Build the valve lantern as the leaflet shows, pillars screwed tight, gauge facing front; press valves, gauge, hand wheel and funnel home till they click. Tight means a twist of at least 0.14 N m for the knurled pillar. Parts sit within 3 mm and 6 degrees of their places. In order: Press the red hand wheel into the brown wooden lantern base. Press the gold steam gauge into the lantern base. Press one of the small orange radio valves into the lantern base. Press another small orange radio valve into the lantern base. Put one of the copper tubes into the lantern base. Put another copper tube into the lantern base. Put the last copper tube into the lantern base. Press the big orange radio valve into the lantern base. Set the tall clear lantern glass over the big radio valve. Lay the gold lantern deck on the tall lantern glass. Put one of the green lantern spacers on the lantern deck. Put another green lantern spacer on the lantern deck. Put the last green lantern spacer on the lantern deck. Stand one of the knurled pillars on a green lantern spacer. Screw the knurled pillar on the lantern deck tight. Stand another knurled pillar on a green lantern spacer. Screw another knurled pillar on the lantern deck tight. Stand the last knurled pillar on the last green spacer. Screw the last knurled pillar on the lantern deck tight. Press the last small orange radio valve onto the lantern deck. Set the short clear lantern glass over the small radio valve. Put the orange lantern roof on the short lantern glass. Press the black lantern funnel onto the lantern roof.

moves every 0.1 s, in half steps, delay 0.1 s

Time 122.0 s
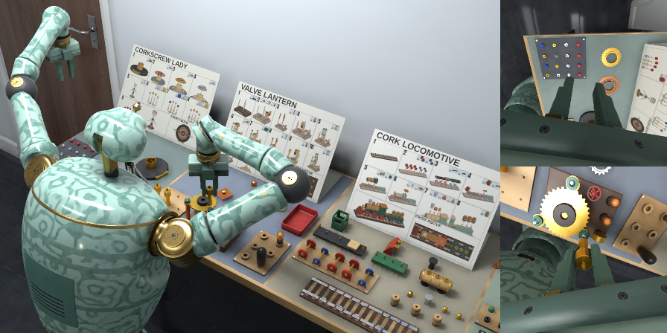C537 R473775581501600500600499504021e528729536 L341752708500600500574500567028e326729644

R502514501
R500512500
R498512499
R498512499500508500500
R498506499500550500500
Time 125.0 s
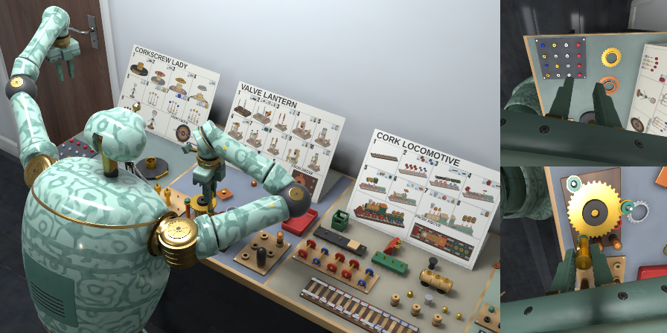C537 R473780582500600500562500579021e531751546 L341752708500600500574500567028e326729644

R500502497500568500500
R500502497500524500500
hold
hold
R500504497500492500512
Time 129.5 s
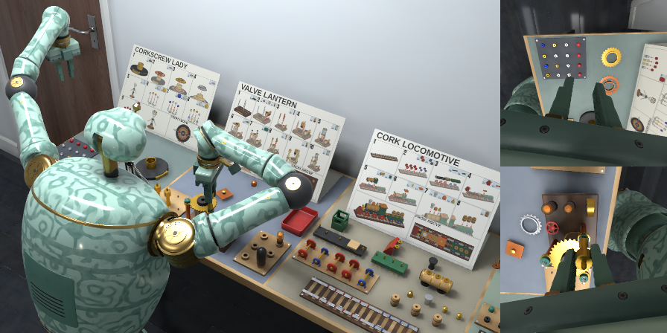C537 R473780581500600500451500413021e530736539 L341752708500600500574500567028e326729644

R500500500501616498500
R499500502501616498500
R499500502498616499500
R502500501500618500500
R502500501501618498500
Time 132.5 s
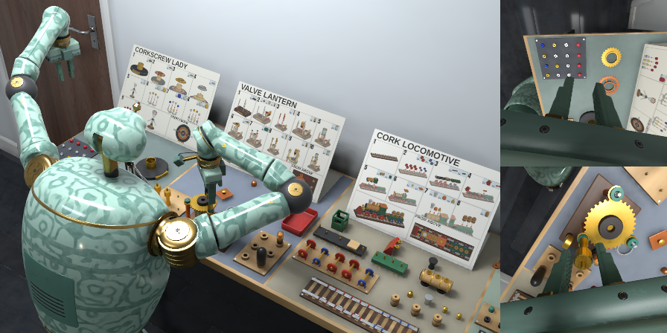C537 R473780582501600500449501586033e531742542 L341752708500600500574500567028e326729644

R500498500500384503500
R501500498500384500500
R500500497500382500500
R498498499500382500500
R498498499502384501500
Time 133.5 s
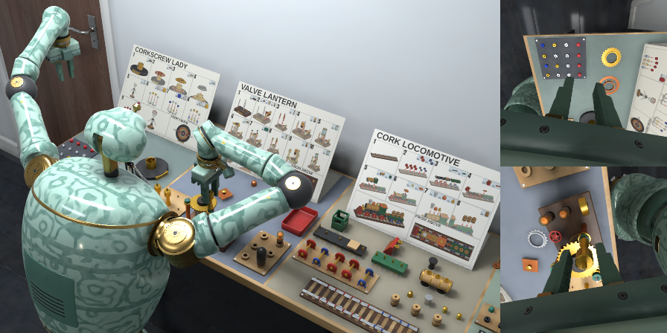C537 R473780582500600500464500407033e530734538 L341752708500600500574500567028e326729644

R500500500499384502500
R498498499499384502500
R500498497500384500500
R500500497500382500500
R500500500500392500500
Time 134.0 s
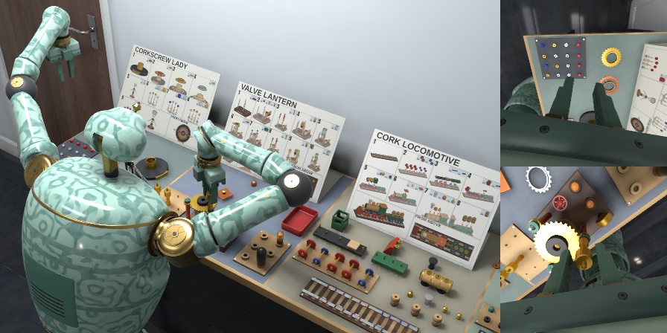C537 R473780582500600500568500427033e529732537 L341752708500600500574500567028e326729644

R500498500500434500500
hold
R498498499500496500500
R500500500500500500500
hold
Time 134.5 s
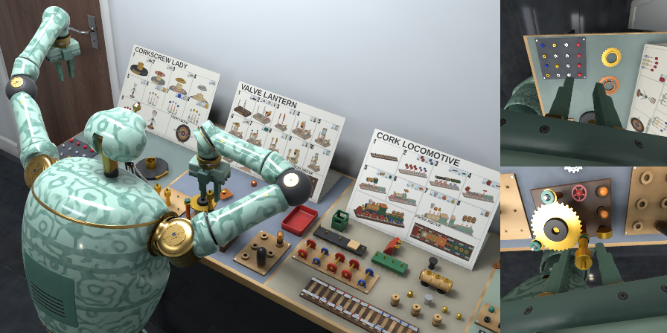C537 R473780582500600500592500461033e529731537 L341752708500600500574500567028e326729644

R500500497
hold
R498498499500504500483
R500498500500512500500
R500498500500540500500
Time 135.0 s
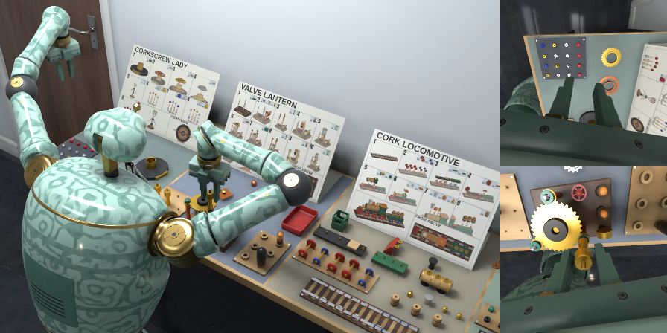C537 R473780582500600500591500458021e529732537 L341752708500600500574500567028e326729644

R500498500500582500500
R500500500500608500500
R500500500500614500490
R500500500501616498500
R500498500501618498500
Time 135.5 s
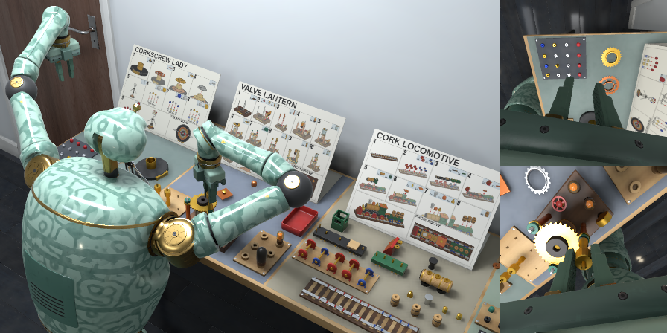C537 R473780582500600500527500404021e530734538 L341752708500600500574500567028e326729644

R500498500500616500500
R500500500498616499500
R500500500498618499500
R500500500498618499500
R500500500498616499500
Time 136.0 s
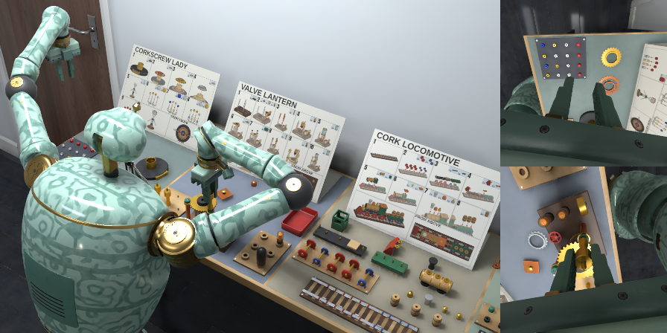C537 R473780581500600500425500434021e531737539 L341752708500600500574500567028e326729644

R500498500498616499500
R500498500498616499500
R500498500498616499500
R502500501498616499500
R502500501501618498500
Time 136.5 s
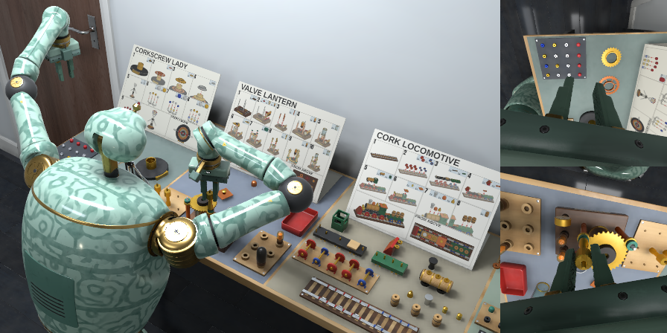C537 R473780581500600500408500538021e531741541 L341752708500600500574500567028e326729644

R502500501500618497500
R502500501498616499500
R502500501500616500500
R502500501500618500500
R502498501498616499500
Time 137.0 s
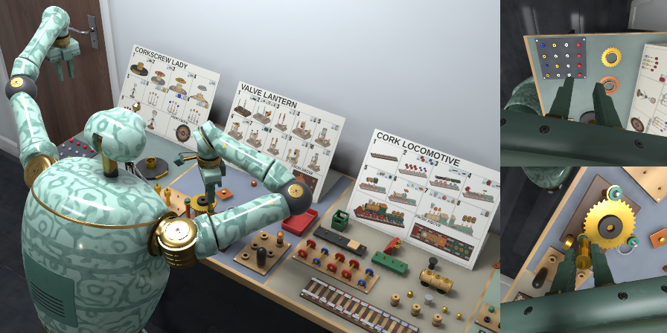C537 R473780582500600500495500600021e531746544 L341752708500600500574500567028e326729644

R500498500498616499500
R501500498500616500500
R501500498500616500500
R501500498500590500500
R500498500500542500500
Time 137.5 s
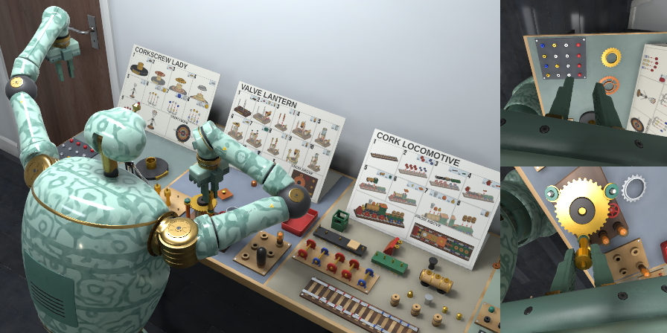C537 R473780582500600500586500551021e531752547 L341752708500600500574500567028e325729644

R500498500500510500500
hold
hold
R501498498500492500512
R501498498500478500500
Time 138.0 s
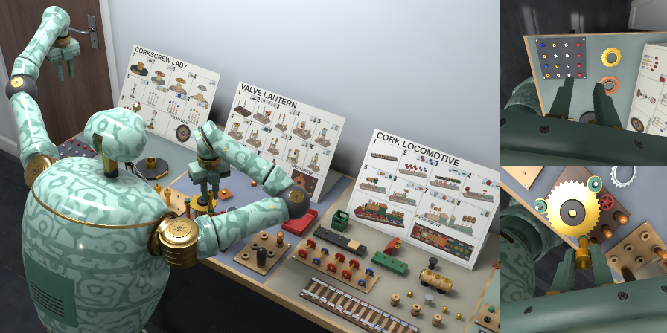C537 R473780582500600500591500542023e531752547 L341752708500600500574500567028e326729644

R500500500500440500500
R498500499500402500500
R498498499500386500500
R500498497500384500500
R501500498500384500500
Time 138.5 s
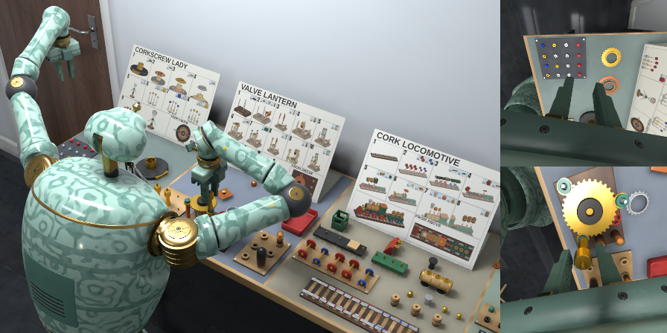C537 R473780582500600500536500593033e531747544 L341752708500600500574500567028e326729644

R500500500500382500500
R498498499500384500500
R500498497500384500500
R500498497500384500500
R500498500500384500500
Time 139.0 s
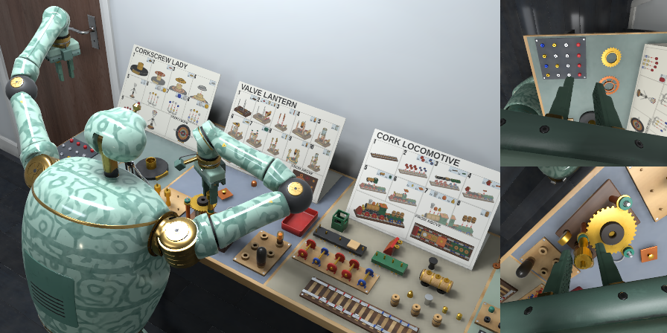C537 R473780582500600500431500573033e531741541 L341752708500600500574500567028e326729644

R500500500499384502500
R500498500499384502500
R500498500502384501500
R500498497502384501500
R500500497500384500500
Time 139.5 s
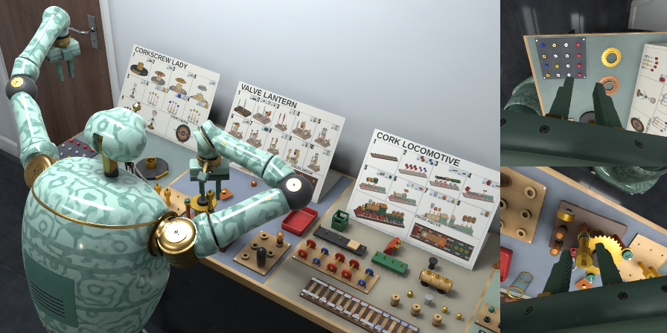C537 R473780582500600500405500470033e530737539 L341752708500600500574500567028e326729644

R498500499500382500500
R498498499499382502500
R500498500500384500500
R500500500500384500500
R500500497499384502500
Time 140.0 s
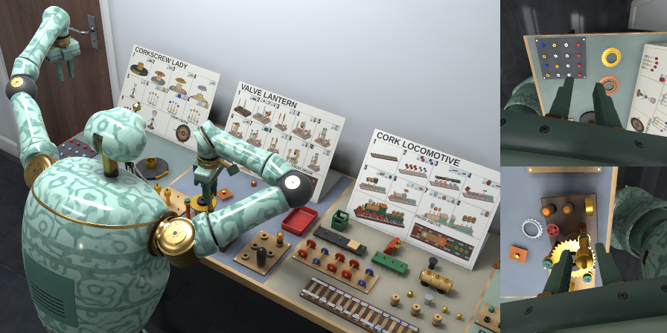C537 R473780582501600500486500401033e530734538 L341752708500600500574500567028e326729644

R501498498499384502500
R500498500500392500500
R498498499500434500500
R498500499500476500500
hold
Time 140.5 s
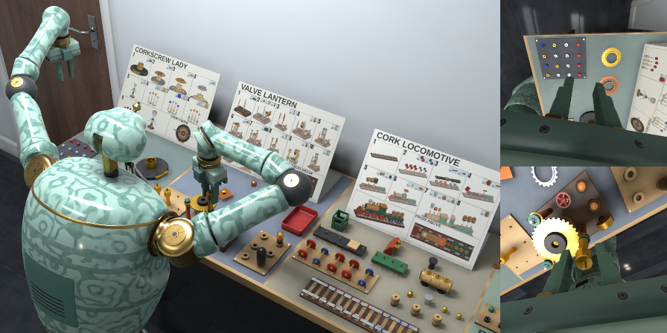C537 R473780582500600500566500424033e529732537 L341752708500600500574500567028e326729644

hold
R501498498500510500483
R501498498500524500500
R498498499500560500500
R498500499500598500500
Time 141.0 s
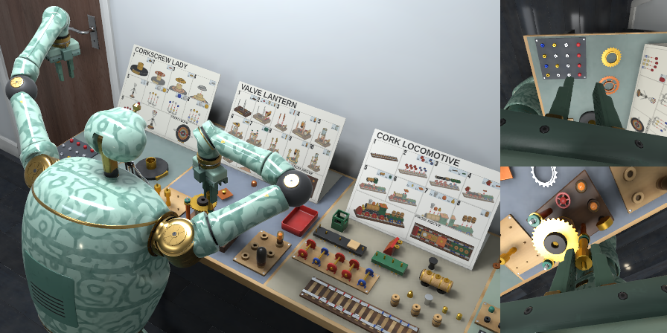C537 R473780582500600500554500416021e530733537 L341752708500600500574500567028e326729644

R498500499501614498500
R498500499501616498500
R498500499500616500490
R499500502500616500500
R499500502500616500500
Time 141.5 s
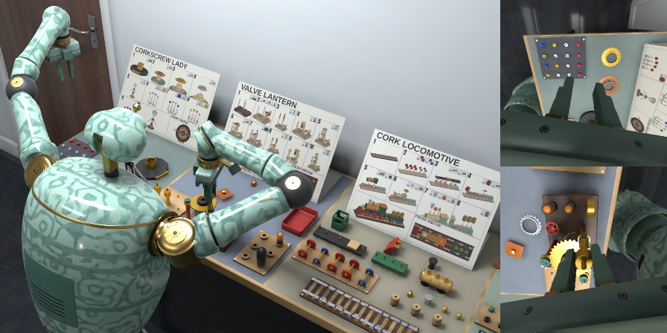C537 R473780581500600500451500413021e530736538 L341752708500600500574500567028e326729644

R499500502501616498500
R499500502501616498500
R499500502501618498500
R500500503501618498500
R500500503501616498500
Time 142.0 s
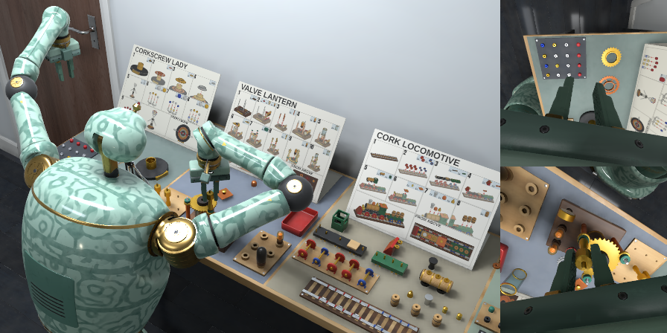C537 R473780581500600500400500506021e531740540 L341752707500600500574500567028e326729644

R500500503501616498500
R502500501501618498500
R502500501501618498500
R502500501498616499500
R502500501498616499500
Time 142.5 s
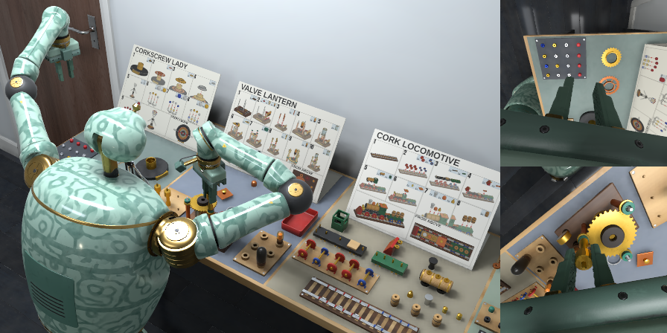C537 R473780581500600500462500593021e531745543 L341752708500600500574500567028e325729644

R502500501498616499500
R503500500500616500500
R503500500500618500500
R503500500498618499500
R501500498500608500500
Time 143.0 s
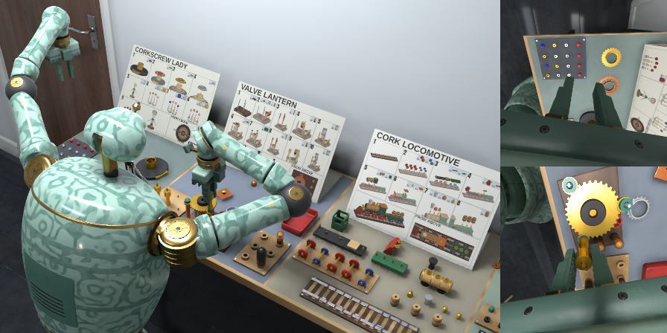C537 R473780582500600500567500574021e531750546 L341752708500600500574500567028e325729644

R501500498500566500500
R501500498500524500500
hold
hold
R501500498500490500512
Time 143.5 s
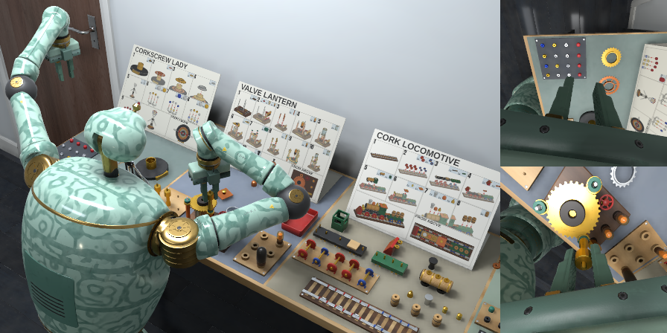C537 R473780582500600500591500540021e531752547 L341752708500600500574500567028e326729644

R501500498500476500500
R501498498500440500500
R498498499500404500500
R498498499500390500500
R500500497500388500500
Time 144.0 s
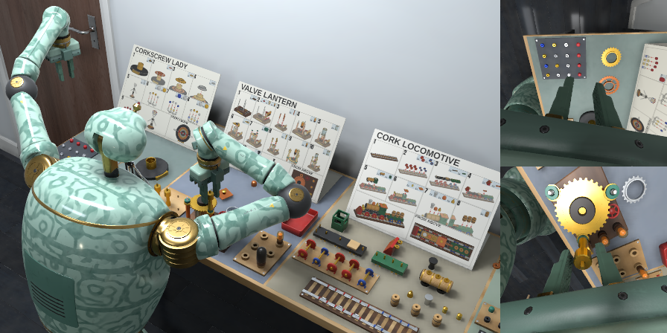C537 R473780582500600500557500582033e531748545 L341752708500600500574500567028e326729644

R501500498500386500500
R500498500500386500500
R498498499500386500500
R500498497500386500500
R500498497500388500500
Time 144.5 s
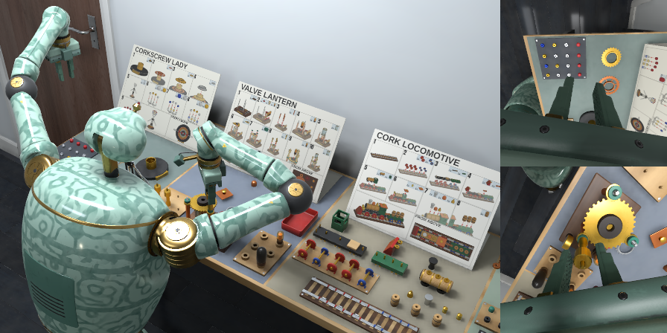C537 R473780582500600500453500588033e531742542 L341752708500600500574500567028e326729644

R500498500500388500500
R500500500500386500500
R500500497499386502500
R500498497499386502500
R500498500502388501500
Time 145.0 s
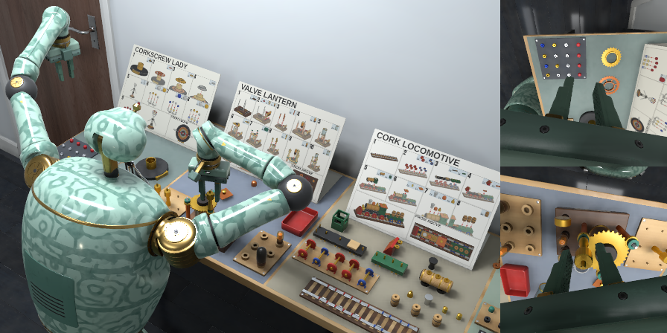C537 R473780582500600499400500499033e530738540 L341752708500600500574500567028e326729644

R500500500502388501500
R498498499500386500500
R498498499500386500500
R500498500500388500500
R501500498500386500500
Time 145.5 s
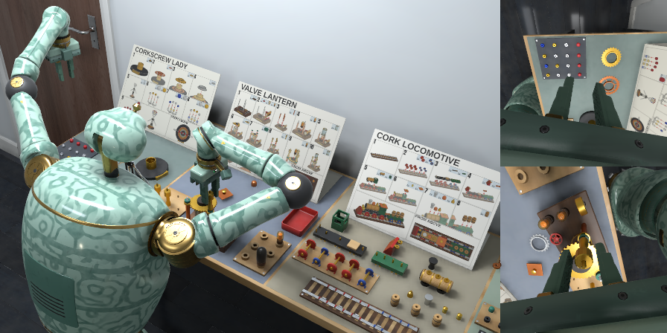C537 R473780582500600500455500411033e530734538 L341752708500600500574500567028e326729644

R501500498499386502500
R500498500499388502500
R498498499500388500500
R498500499500386500500
R498500499500394500500
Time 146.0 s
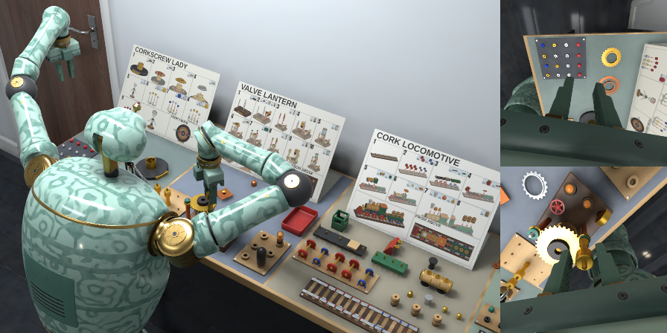C537 R473780582500600500558500419033e529732537 L341752708500600500574500567028e326729644

R501498498500436500500
R501498498500478500500
hold
hold
R498500499500508500483
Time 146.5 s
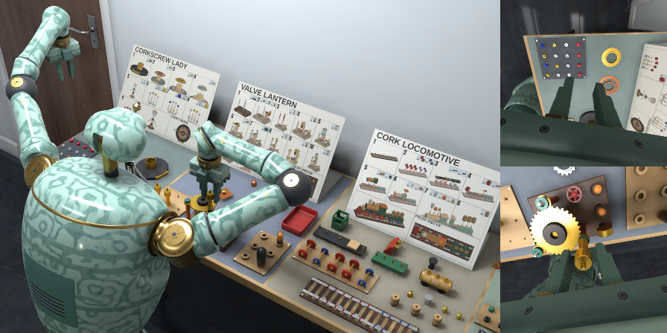C537 R473780582500600500586500448033e529732537 L341752708500600500574500567028e326729644

R498500499500522500500
R498498499500560500500
R498498499500596500500
R498498499500610500500
R498498499500614500500
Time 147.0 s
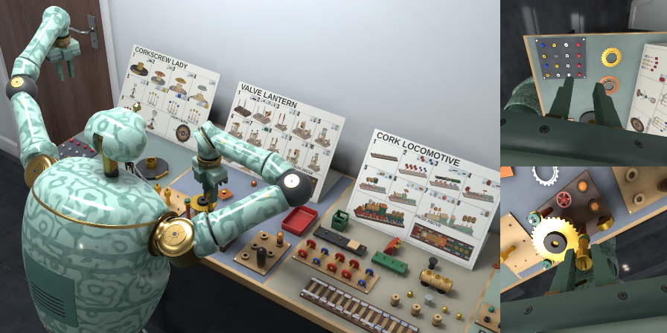C537 R473780582500600500546500411021e530733537 L341752708500600500574500567028e326729644

R498498499500614500490
R498498499500614500500
R500498500500614500500
R500498500498614499500
R499498502498614499500
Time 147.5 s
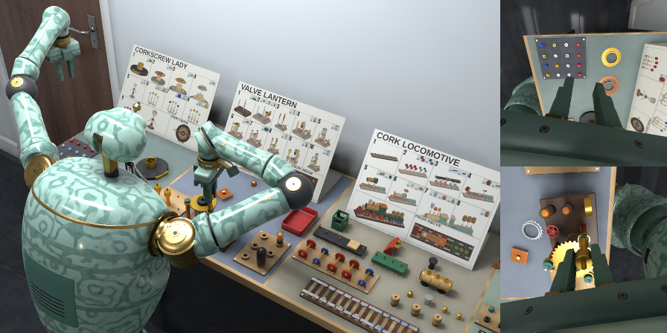C537 R473780581500600500443500418021e530737538 L341752708500600500574500567028e325729644

R499498502498612499500
R499498502500612500500
R499498502501614498500e499502504
R500498503501614498500
R502498501498614499500
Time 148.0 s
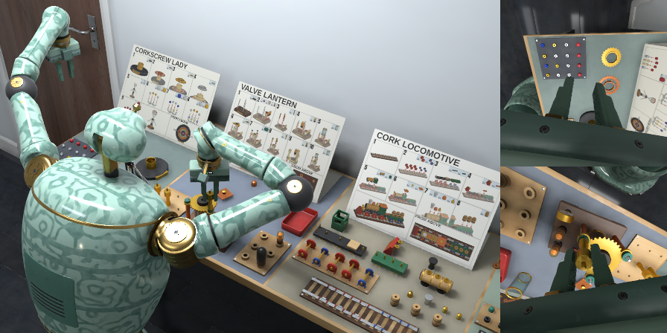C537 R473780581500600500401500513021e531739540 L341752708500600500574500567028e326729644

R502498501498614499500
R502500501500614497500
R502498501501614498500
R502498501500614500500
R502498501498614499500
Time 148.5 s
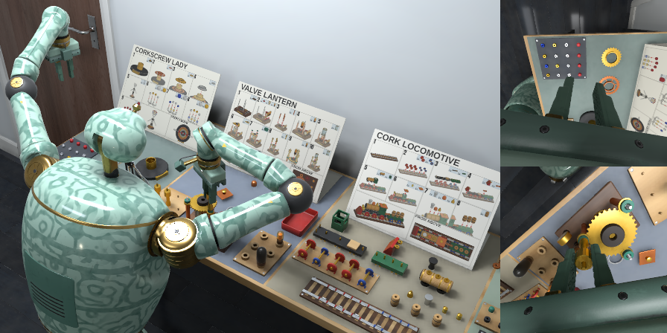C537 R473780581500600500465500594021e531743542 L341752708500600500574500567028e326729644

R502498501498616499500
R500498500501616498500
R497498500500608500500
R497500500500568500500
R500500500500524500500
